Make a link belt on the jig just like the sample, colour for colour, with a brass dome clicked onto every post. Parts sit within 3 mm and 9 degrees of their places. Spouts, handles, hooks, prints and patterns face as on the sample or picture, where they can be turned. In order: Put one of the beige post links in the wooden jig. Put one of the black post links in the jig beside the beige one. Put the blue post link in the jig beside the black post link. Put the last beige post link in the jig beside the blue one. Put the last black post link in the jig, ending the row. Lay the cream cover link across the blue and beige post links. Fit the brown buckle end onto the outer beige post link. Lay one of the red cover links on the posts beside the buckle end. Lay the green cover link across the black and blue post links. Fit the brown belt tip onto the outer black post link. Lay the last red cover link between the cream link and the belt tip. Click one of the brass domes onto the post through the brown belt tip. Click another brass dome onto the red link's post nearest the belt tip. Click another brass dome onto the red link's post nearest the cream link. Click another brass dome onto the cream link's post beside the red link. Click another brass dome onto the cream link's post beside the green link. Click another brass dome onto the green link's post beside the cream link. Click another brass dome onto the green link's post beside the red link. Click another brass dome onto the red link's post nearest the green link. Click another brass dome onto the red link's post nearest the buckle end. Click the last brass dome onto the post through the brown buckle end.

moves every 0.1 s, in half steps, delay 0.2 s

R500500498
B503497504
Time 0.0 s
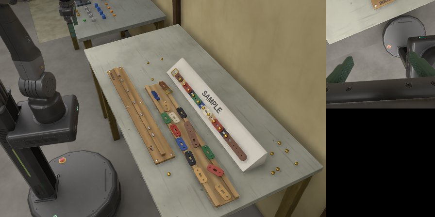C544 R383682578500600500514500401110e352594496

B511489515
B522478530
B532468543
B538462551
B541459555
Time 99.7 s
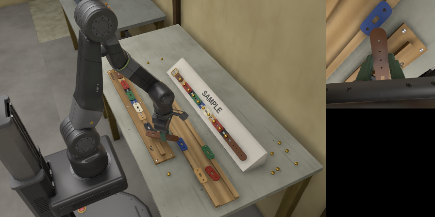C544 R489741454500600500467500406029e447601447

R488498493500538500500
R488498493500538500500
R486498492500538500500
R485498494500538500500
R487498495500538500500
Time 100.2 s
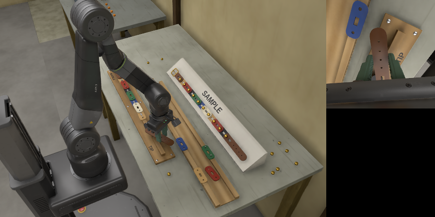C544 R486741452500600500436500423029e444600445

R487498495500538500500
R486500492500538500500
R488504493502534501500
R490506493502526501500
R494506498500516500500
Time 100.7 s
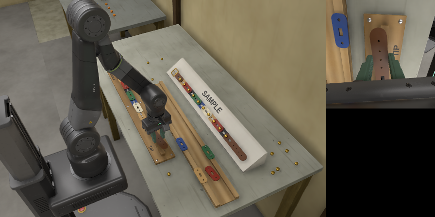C544 R483741450500600500413500451029e442599444

R498504499
hold
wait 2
R498502499
R498504499499502502500
R499508497
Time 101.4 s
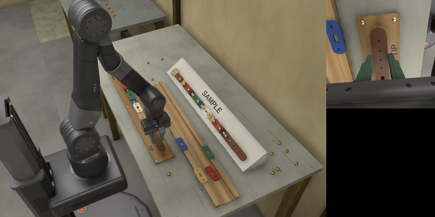C544 R482742449500600500409500459029e443600445

R499514497500500500500
R498520499
R500522500
R500514500
R498504499
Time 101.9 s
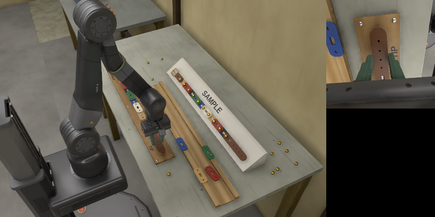C544 R482745449500600500408500460029e447601447

hold
hold
R498500499500500500510
hold
hold
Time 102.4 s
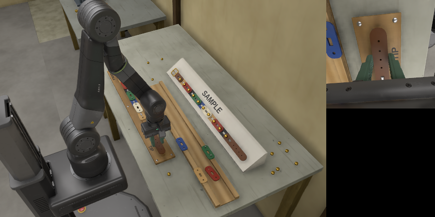C544 R482747449500600500408500460029e448602448

hold
R500498500
R500488500
R501476498500498500500
R507476494500492500500
R516480487500486500540
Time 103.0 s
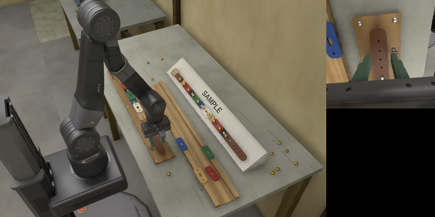C544 R482746449500600500408500460039e447601447

R528490479500476500540
R537496474500466500540
R542500472500462500540
R542502472498462499521
R540502471498462499500
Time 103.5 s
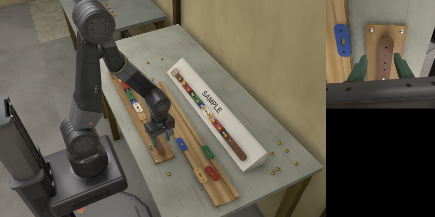C544 R487742445499600500417500444063e447600443

R540502471500462500500
R542502472501462498500
R542502472501462498500
R540502471498462499500
R540500471498462499500
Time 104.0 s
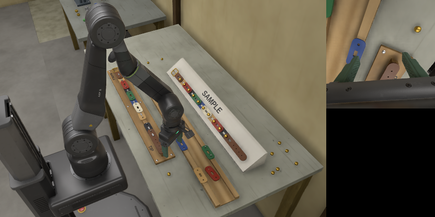C544 R499743438500600500442500419084e454603440

R540500471500460500500
R540502471500462500500
R540502473500462500500
R540502473501462498500
R540500471499462497500
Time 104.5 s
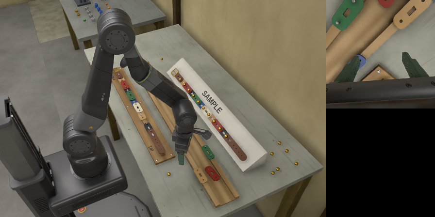C544 R510743430499600500474500403084e462606437

R540502471498462499500
R540502471500462500500
R540502473500462500500
R540500473498462499500
R540500473498462499500
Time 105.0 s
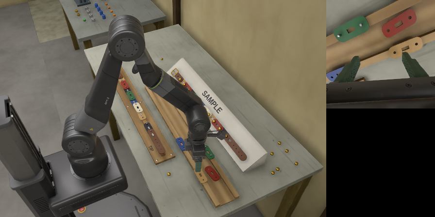C544 R521744423500600501510501400084e469610433

R540502471501462498500
R538504473501464498500
R528506479500472500500
R518506488498480499500
R507504494
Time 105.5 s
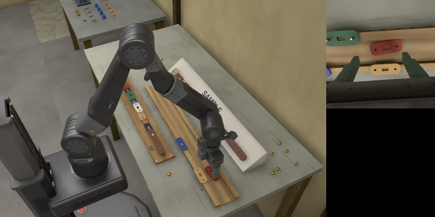C544 R532745415500600501544501410084e476614429

R501500498
hold
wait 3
R497498503
hold
hold
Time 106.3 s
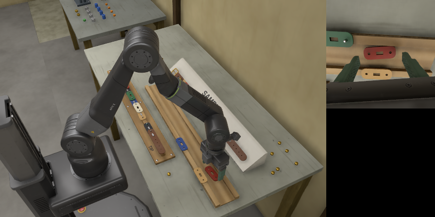C544 R535746413500600500551500414084e479616429

hold
R497508501500502500500
R497520503500504500500
R498528504500504500500
R497528501
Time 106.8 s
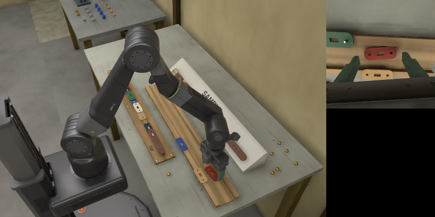C544 R535748414500600500550500414084e479616429

R498516499
hold
R497498501
R497498501500500500460
R497500501500500500460
R497500501500500500460
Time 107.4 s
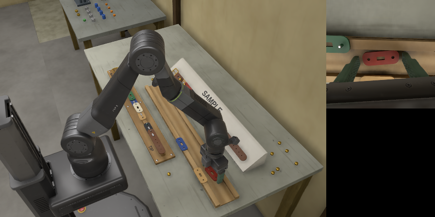C544 R535752414500600500549500413084e482619429

R497498501500500500460
R498498499500500500490
R498498499501500498490
R497496501501500498490
R497484501500500500500
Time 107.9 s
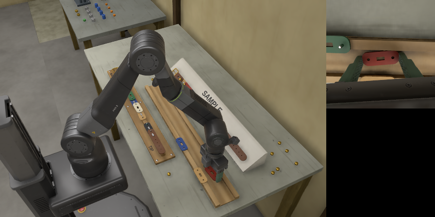C544 R535752414500600500549500413071e483619429

R497472501
R494464504
R489466511
R468474530500502500500
R448482550
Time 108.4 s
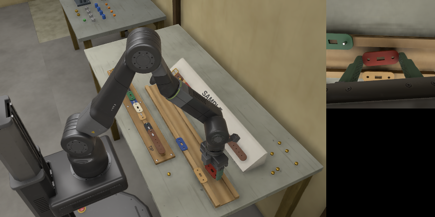C544 R535748414500600500549500413071e479616429

R430488568500502500500
R422492578500504500500
R418494580
R418492580502504501500
R418492580
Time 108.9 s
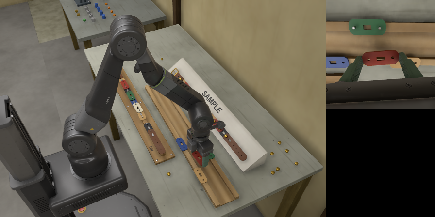C544 R521743428500600500547500412071e468609436

R419494579502504501500
R421494579
R420494581502504501500
R420494581
R419494579502504501500
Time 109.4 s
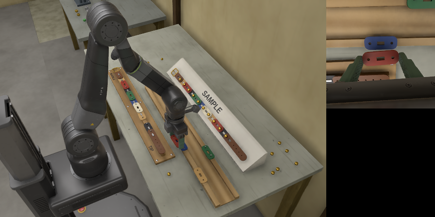C544 R500742450500600500544500410071e453603446

R419494579
R420496581502504501500
R423498578
R431502571501502503500
R448506550501502503500
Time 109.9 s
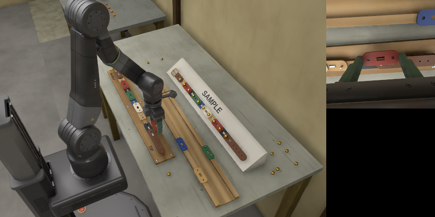C544 R478740471501600500541500409071e438600453

R470508531
R487506514
hold
hold
hold
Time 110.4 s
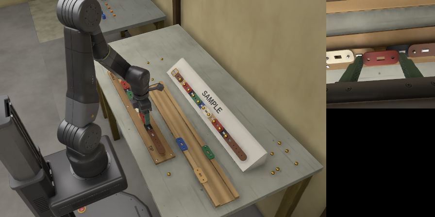C544 R466742483500600500540500408071e433600458

hold
hold
R502500496
hold
R501500498
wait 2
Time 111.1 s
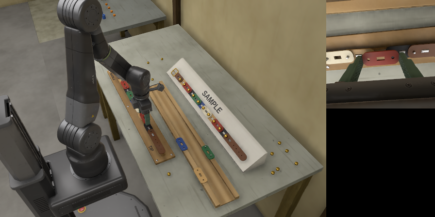C544 R467742483500600500540500408071e433600458

R500502500
R500506500
R498510499
R499514497
R501518498
R500518500
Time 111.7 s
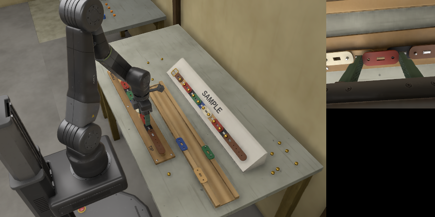C544 R467744483500600500540500408071e434601460

hold
R500512500
hold
hold
R500502500
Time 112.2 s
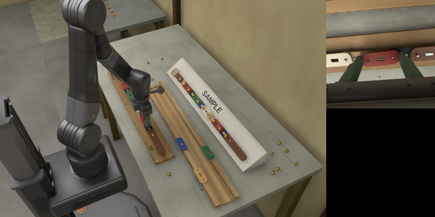C544 R467745483499600501540501408071e435602462

R500494500
R501488498
R499484497
R499488497
hold
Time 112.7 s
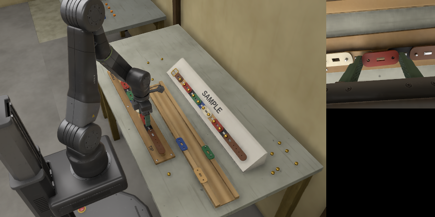C544 R467744483500600500540500408071e435602461

hold
hold
R498502499497496497500
R498504499495494496500
R498508499
R501510498
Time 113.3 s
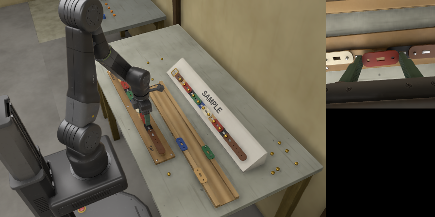C544 R467743483501600499541499409071e433601460

R501514498
R501514498
R500510500
hold
hold
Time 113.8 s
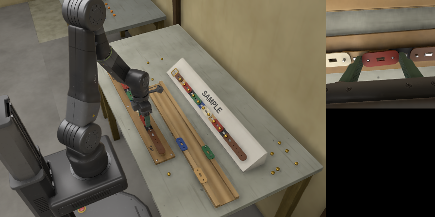C544 R467746483502600498542498409071e435603463

R500500500500500500500
hold
hold
hold
R499500497500500500510
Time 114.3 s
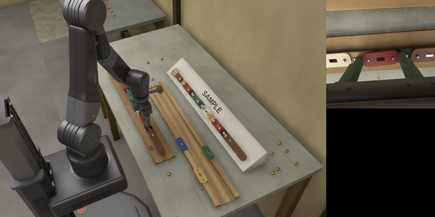C544 R467746483501600499542498409071e435603463

R499500497500500500507
hold
hold
R500496500
R500486500498500499500
R504476495
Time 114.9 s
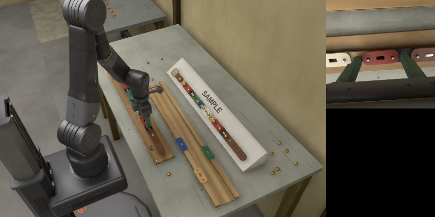C544 R467746483501600499542499409078e435603463

R519470486
R541474476500500500460
R568480463500500500460
R588486452500500500460
R595488445
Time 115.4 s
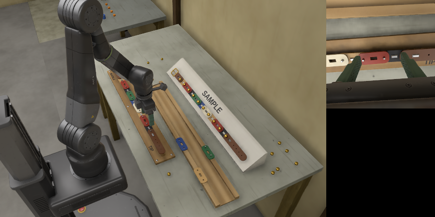C544 R473740479501600498543498410078e434600457

R598490444500500500464
R597490445
R597490445
R597488445
R597488445
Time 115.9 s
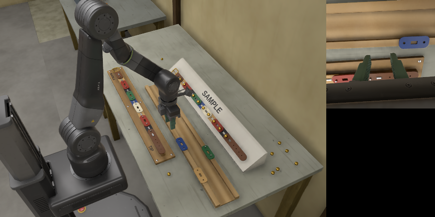C544 R498737465500600499543499410034e446602451

R597490445
R597490445
R597488445
R596488447
R596490447
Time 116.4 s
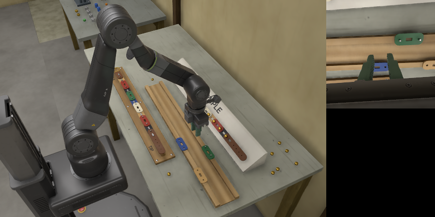C544 R525734451501600499543499410025e461606446

R594490447500500500500
R594488447
R594488447
R594488447
R594488447
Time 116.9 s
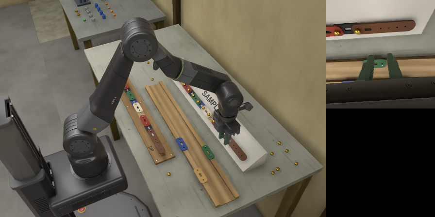C544 R551732437500600500543500410025e476615440

R594490447
R594492447
R596494447
R590502451
R576520458
